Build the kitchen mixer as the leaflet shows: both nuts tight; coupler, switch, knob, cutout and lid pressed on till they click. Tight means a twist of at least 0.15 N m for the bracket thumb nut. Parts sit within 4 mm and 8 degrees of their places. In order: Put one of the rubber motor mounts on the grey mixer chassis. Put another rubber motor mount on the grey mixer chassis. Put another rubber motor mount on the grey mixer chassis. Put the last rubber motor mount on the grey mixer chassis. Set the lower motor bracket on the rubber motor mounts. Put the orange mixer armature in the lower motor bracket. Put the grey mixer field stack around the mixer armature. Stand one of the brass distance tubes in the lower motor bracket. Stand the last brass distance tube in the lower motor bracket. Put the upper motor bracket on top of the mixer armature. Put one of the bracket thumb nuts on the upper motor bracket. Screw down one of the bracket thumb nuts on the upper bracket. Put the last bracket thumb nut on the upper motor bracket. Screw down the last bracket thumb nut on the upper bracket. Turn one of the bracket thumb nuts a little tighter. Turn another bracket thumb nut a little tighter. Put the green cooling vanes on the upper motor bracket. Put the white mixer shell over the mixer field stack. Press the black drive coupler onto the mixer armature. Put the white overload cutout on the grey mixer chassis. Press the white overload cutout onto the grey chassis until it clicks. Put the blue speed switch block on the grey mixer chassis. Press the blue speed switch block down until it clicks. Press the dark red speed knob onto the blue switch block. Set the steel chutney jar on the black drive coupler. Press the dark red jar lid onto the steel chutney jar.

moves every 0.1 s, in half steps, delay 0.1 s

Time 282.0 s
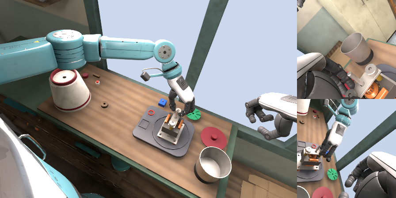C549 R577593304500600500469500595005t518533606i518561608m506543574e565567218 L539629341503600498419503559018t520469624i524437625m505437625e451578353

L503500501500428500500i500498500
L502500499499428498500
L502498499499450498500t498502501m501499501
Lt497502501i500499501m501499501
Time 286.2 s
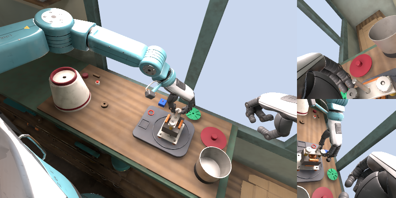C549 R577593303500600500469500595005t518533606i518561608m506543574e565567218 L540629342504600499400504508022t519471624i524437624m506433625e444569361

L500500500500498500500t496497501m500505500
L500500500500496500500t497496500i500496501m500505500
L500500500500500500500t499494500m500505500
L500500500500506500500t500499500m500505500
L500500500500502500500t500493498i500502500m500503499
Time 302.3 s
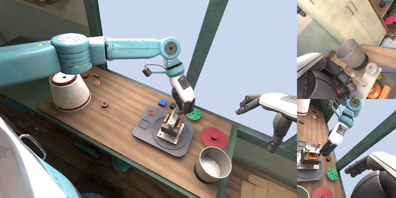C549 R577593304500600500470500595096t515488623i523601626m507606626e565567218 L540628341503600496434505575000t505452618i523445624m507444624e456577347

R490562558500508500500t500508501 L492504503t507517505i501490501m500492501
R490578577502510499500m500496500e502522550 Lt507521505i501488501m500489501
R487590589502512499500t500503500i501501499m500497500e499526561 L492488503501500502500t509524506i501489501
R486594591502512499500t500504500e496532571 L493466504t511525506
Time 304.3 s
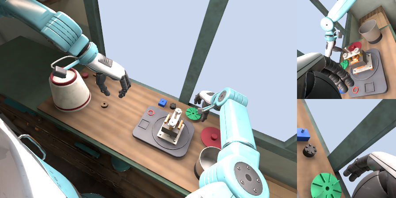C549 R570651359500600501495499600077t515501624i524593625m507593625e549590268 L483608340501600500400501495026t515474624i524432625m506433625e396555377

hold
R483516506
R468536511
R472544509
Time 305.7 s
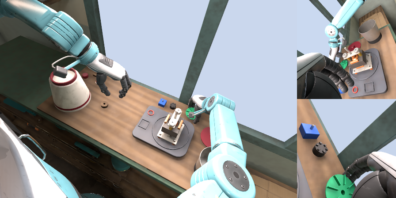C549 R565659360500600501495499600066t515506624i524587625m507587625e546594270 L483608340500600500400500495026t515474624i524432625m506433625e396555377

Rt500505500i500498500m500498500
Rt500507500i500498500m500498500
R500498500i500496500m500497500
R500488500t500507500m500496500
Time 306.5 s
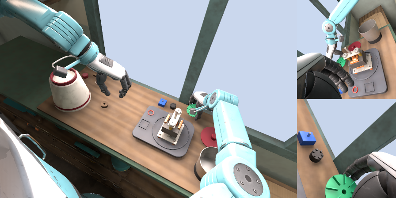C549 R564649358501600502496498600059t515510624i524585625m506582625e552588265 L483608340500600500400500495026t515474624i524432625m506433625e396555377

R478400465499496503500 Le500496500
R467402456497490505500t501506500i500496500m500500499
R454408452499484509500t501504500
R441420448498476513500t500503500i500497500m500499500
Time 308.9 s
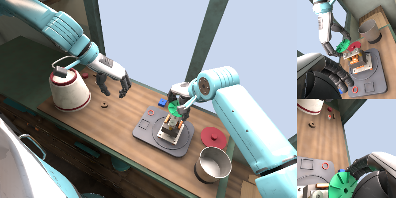C549 R537619334508599493462510592056t515511625i524582625m506581626e562573247 L483608340500600500400500495026t515474624i524432625m506433625e396554377

hold
R500516500
R500532500
R499540498
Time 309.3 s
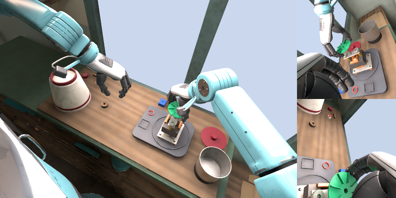C549 R537622334508599493462510592056t515511625i524582625m506581626e562573247 L483608340500600500400500495026t515474624i524432625m506433625e396554377

R500538500
R500532500
R500522500
R500512500
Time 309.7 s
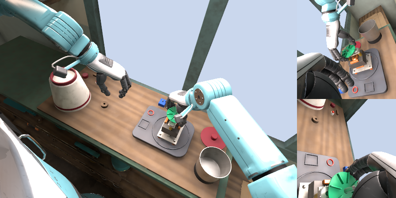C549 R536629334508599493462510592056t515511625i524582625m507582626e562577247 L483608340500600500400500495026t515474624i524432625m506433625e396554377

Re500494500
hold
Ri500499500
hold
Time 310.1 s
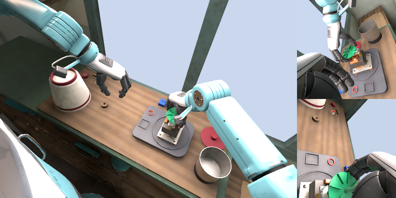C549 R536630334508599493462510592057t515511625i524582625m507582626e562577247 L483608340500600500400500495026t515474624i524432625m506433625e396554377

L500500500t500502501i500497501m500499500
Lt499516502i500481500m500489500
Lt499538498i500460494m500470498
Lt500552487i498452488m499454492
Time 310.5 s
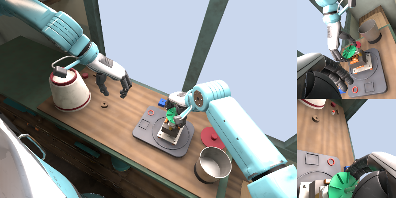C549 R536630334508599493462510592057t515511625i524582625m507582626e562577247 L483608340500600500400500495043t515482626i524421626m506427626e396554377

Lt499545483i497460485m498452485
Lt500528483i497477488
Lt501512490i499487491
Lt501505495m499492495
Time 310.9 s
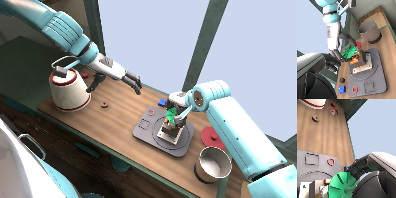C549 R536630334508599493462510592057t515511625i524582625m507582626e562577247 L483608340500600500400500495096t514533609i521375611m504375612e396554377

hold
Rt500501500 L486502509t500495505i500507506m500506505
R502500499500498500500t500499500i500499500 L463504527500498500500t500488509i500513510m500513510
Ri500501500m500501500 L435508547500494500500t500488509i500513510m500513510
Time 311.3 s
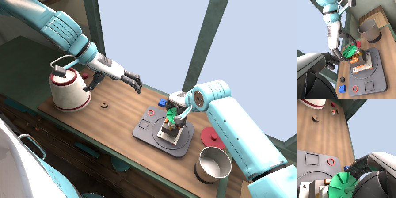C549 R537630334508599493461510592057t515511625i524582625m507582626e562577247 L481608342500600500400500495096t515534609i521374610m504374612e395554377

R500500500500502500500t500498500i500502500m500502500 L413510563500492500500t500490507i500513509m500512508
Rt500498500i500503500m500503500 L399512571500492500500i500505504m500505504
R500498500500500500500t500497500i500504500m500503500 L394514575500492500500t500496502i500505503m500505502
R500486500t500492500i500509500m500509500 L394514575500492500500t500497502m500502501
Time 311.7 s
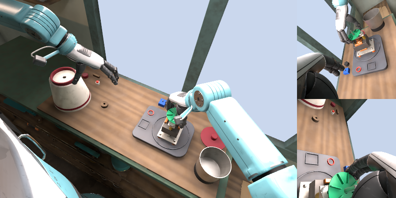C549 R537630334508599493462510592061t515509625i524584625m507585626e562577247 L463610355501600500401501490096t515522618i521387620m504387622e372559374

R500464500 L395512577500492500500i500503501
R516444486 L395512577501492502500t500500499i500506502m500503501
R544432467503502501500 L397512576501492502500t500505497i500501500m500500501
R569430448504506505500 L403512570501492502500t500498501i500499500m500499500
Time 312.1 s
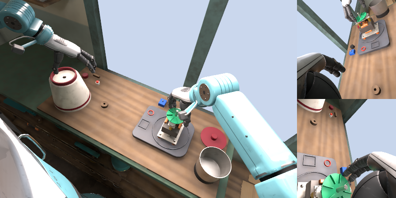C549 R539621332508599493461509592076t515502625i524593625m507593626e562574246 L441613371501600500401501484096t515519619i521392622m504390623e347566361

R586432436504506505500 L413510563500492500500t500490504i500502501m500502500
R590434430504506505500 L425510554500494500500t500481506i499509503m500506501e465514457
R592436429504506505500e504476429 L441508545501494502500t500499500i500499499m500500499e478512472
R589438432504506505500e500476437 L461504530t500506498m500497499e488510483
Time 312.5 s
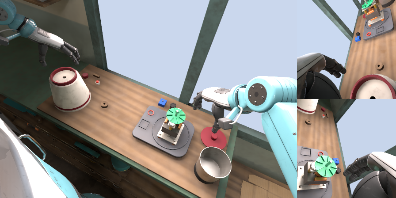C549 R556607319504600497465505594077t515501625i524593625m507593626e565570231 L424615384502600500402502479096t515509623i521396624m504392623e336569349

R584440436504506505500e498478448 L484500514m500496499
R574452444504504505500 Lt500504499
R563458454503504503500 L500500500i500499500
R542472469
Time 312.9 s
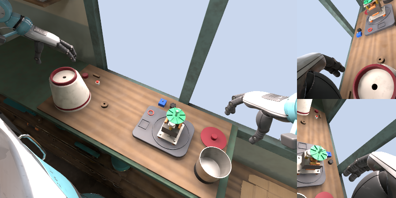C549 R573595306501600500469500595077t515501625i524593625m507593626e565566219 L420615386501600500403501478096t515517620i521390621m504389622e334570347

R518486485
hold
hold
R500500500 L515510482
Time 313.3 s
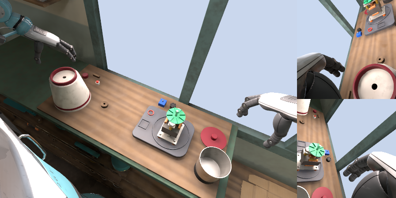C549 R577593303501600500469500595077t515501625i524593625m507593626e565565217 L420615386501600500403501478096t515517620i521389621m504389622e334570347

L528522463
L529536461
L523544469501500497500
L513544483
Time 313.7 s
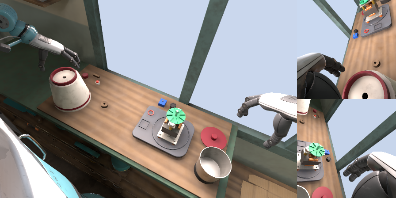C549 R577593303501600500469500595077t515501625i524593625m507593626e565565217 L425622379501600500403501478096t515517620i521389621m504389622e335570348

L504536494
L499520498
L500506500
hold
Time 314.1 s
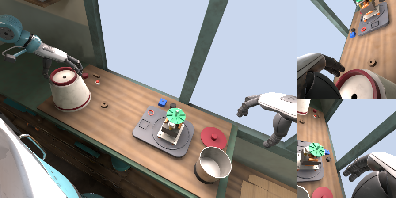C549 R577593303501600500469500595077t515501625i524593625m507593626e565565217 L426627379502600501403502478096t515517620i521389621m504389622e335570348

hold
Lt500495503i500505503m500505503
hold
Li500506503m500505502
Lt500495502i500506502m500505501
Lt500496501i500505501m500505500
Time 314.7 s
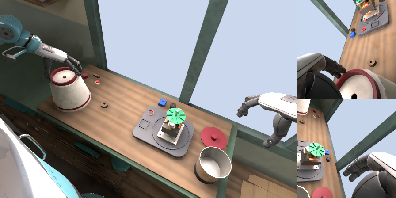C549 R577593303501600500469500595077t515501625i524593625m507593626e565565217 L426627379502600501403502478096t515513623i521394624m504393625e335570348

Lt500501500i500503501m500505500
Lm500505500
Lm500505500
Lt500496501m500501500
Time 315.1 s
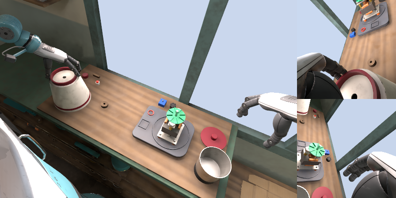C549 R577593303501600500469500595077t515501625i524593625m507593626e565565217 L426627379502600501403502478096t515513623i521397625m504399625e335570348

Lt500484504i500509502m500504500
Lt500472505i499517503m500508501
Lt501464504i499523503m500513500
hold
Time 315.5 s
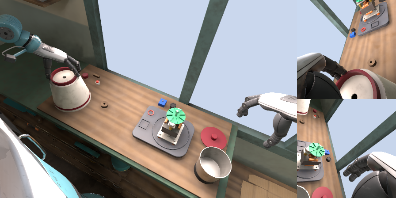C549 R577593303501600500469500595077t515501625i524593625m507593626e565565217 L426626379502600500403502478095t515510624i521399626m504400625e335570348

Lt502465503i499524502m500514500
L500496500500500500500
L500488500i499523502
L502472499
L502454499
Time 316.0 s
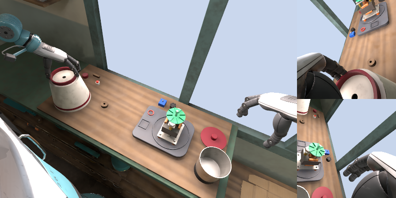C549 R577593304501600500469500595077t515501625i524593625m507593626e565565217 L426625379501600500403501478094t515510624i521400626m504401625e335570348

L509432497
L523412492
L545406483
L567416473
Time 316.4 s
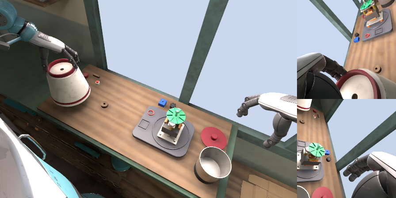C549 R577593303501600500469500595077t515501625i524593625m507593626e565565217 L428613378501600501403501478094t515510624i521400626m504401625e336569349

L586436467t500465503m501513500
L597454461e578462569
Re499498498 L602466460e591456565
L606472458e599452558
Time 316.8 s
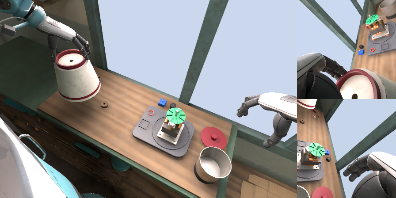C549 R577593304501600500469500595077t515501625i524593625m507593626e564565217 L445599371501600500403501478094t515510624i521400626m504401625e349563362

L606474458
L606474458
L604472457
L604474457
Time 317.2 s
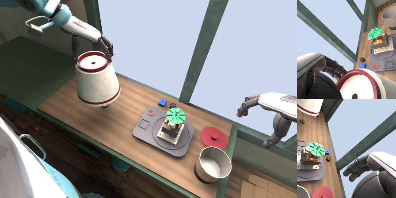C549 R577593304501600500469500595077t515501625i524593625m507593626e565565217 L467593363501600500403501478094t515510624i521400626m504401625e372553373

L606474458e616462508
L606474458e614458496
L604472459
L604472459
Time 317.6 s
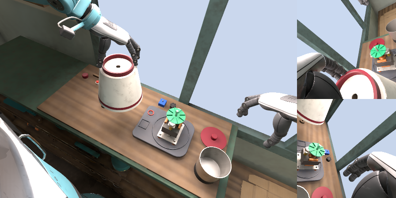C549 R577593304501600500469500595077t515501625i524593625m507593626e564565217 L492587353501600500403501478094t515510624i521400626m504401625e402544374

L604472459
L606474458t499465503i500522502
L606476458e603484455
L606482458e600484446
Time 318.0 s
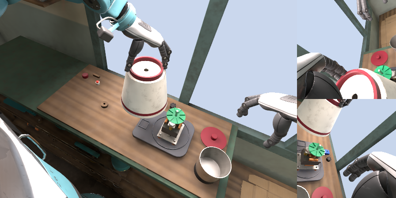C549 R577593304501600500469500595077t515501625i524593625m507593626e564565217 L511583345501600500403501478094t515510624i521400626m504401625e420541369

L599502463
L590536466499500498500
L568570477
L539598489
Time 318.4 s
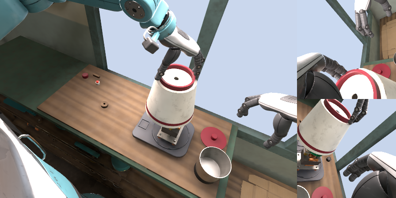C549 R577593303501600500469500595077t515501625i524593625m507593626e564565217 L532584336500600500403500478094t514510624i522401626m504401625e440541358

L514608497e515548506
L503606501t501466503m500514500e509544508
L499590503
L498572501
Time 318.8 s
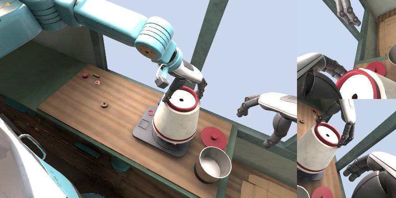C549 R577593304501600500469500595077t515501625i524593625m507593626e564565217 L537605334501600500403501478094t514510624i522401626m504401625e445551357

L498546501
L498520501
hold
L500498500t502466504
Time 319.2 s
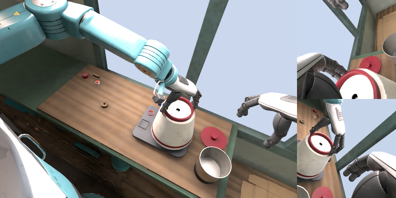C549 R577593304501600500469500595077t515501625i524593625m507593626e564565217 L537615334501600500403501478094t514510624i522401626m504401625e446557358

hold
hold
L500500500503500503500
L501502502506500504500
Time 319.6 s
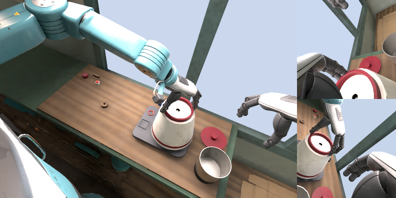C549 R577593303501600500469500595077t515501625i524593625m507593626e564565217 L537615334501600500403501478094t515510624i522401626m504401625e446557358

L501504502
hold
L500504500
L500506500
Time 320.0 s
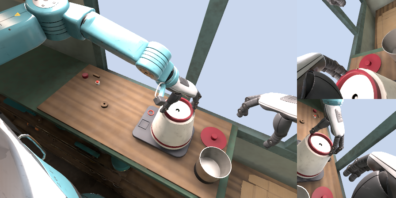C549 R577593303501600500469500595077t515501625i524593625m507593626e564565217 L537616335499600502403500478094t515510624i522401626m504401625e447557357

L500506500
hold
hold
Lt502466504i498522502
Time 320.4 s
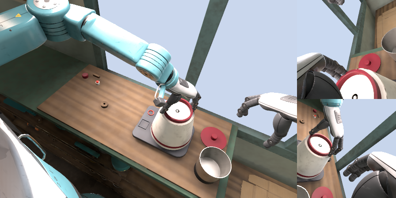C549 R577593303501600500469500595077t515501625i524593625m507593626e564565217 L537617335499600502403500478094t515510624i522401626m504401625e447557357

hold
L500504500
L500512500
L499516498
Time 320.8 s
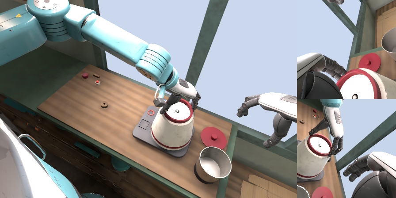C549 R577593303501600500469500595077t515501625i524593625m507593626e564565217 L537618335499600502403500478094t516510624i521401626m504401625e447557357

L500514500
L500508500
hold
hold
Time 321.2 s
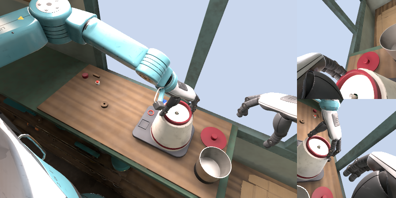C549 R577593303501600500469500595077t515501625i524593625m507593626e564565217 L537621335499600502403500478094t516510624i521401626m504401625e447559357

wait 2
R485508526500518500500t500502500i500497500m500497500 L500500500500498500500t500475504i500517502m500510500
R472520554500536500500t500507500i500491500m500492500 Lt500492502i500506501m500503500
R455530580502554499500t500511500i500488500m500488500 L500498500500500500500t500501500i500499500m500499500
R448536597502566499500t500511500i500488500m500488500 L498494501500502500500t500501500i500499500m500499500
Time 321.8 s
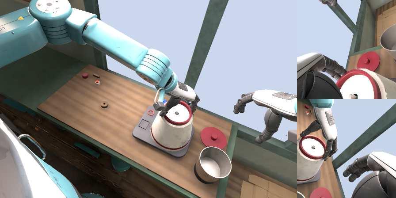C549 R574595309501600500481500598072t515503625i524589625m507590626e565565219 L537621335500600503403500477095t516511623i521401626m504401625e447559357

R440536606504572499500t500510500i500488500m500488500 L487476500t500501500i500498500m500498500
R440538611504574499500t500510500i500495500m500494500 L472458503498502501500t500501499i500498500m500498500e474468517
R438538611504574499500i500495500m500494500 L429458509498506501500t500505498i500494498m500493500e440462541
R438540611504574499500t500501499m500497499e467498642 L389470514498510501500t500503499m500492499e406466559
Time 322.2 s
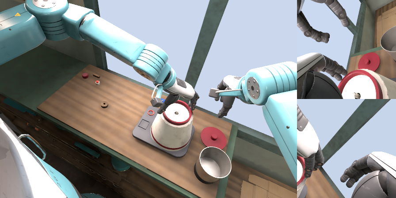C549 R563602330501600500530500595045t515516625i524575625m507576626e565565235 L534616335500600502402500478096t516512623i521398625m504399625e445556359

R440542611503574497500t500500499m500498500 L364480516498514501500i500496498e382476564
R441546608503574497500t500501500m500499500 L357482514498514501500e372484557
R446566596501568497500t500506500i499498500m499497500 L359484513498514501500t499499500e369488544
R454584583501558497500t500500501i500499500m500499500 L370484514497512503500
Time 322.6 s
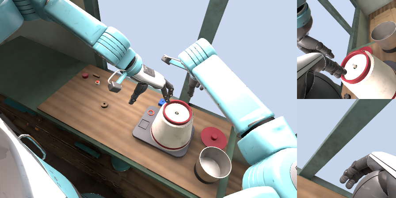C549 R549613355502600501578498562039t515519624i524573625m507573625e550568272 L505611338501600501401501488096t516516622i521396625m504391624e415550374

R469602559501542497500t500501500i500501500m500501500 L390484511497512503500
R480616534501526497500t500499500i500501500 L413490506499510503500
R492614515m500501500 L451494504
R499602504502504499500e476548510
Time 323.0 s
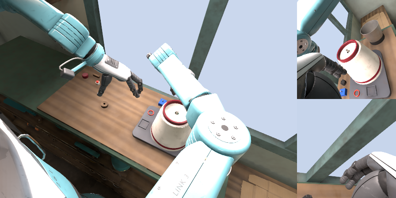C549 R543631366503600501591497540037t515521624i524573625m507573625e538577284 L486608340501600500400501494096t515515622i521396625m504391624e399550376

R502584499
R502564499
R499536498
R500512500
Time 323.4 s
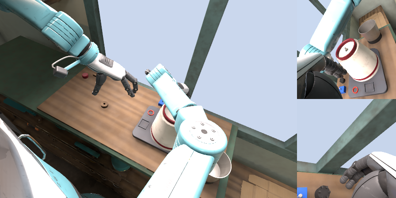C549 R543649366503600501592497539037t515521624i524573625m507573625e534585286 L483608340500600500400500495096t515515622i521396625m504391624e396550376

hold
R500500500
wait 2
R499520517498500501500
R498538532
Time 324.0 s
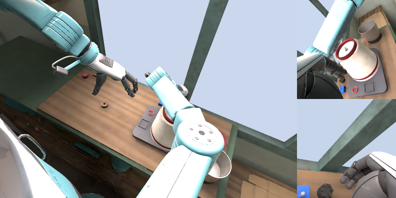C549 R543650366503600502592496539037t515521624i524573625m507573625e534586286 L483608340500600500400500495096t515515622i521396625m504391624e396550376

R496544527e449532523
R497536511e467528509
R501524502
hold
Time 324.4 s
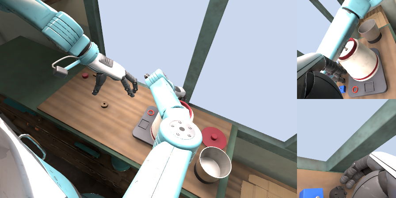C549 R543658371503600500592498539037t515521624i524573625m507573625e524592290 L483608340500600500400500495096t515515622i521396625m504391624e396550376

hold
hold
hold
hold
hold
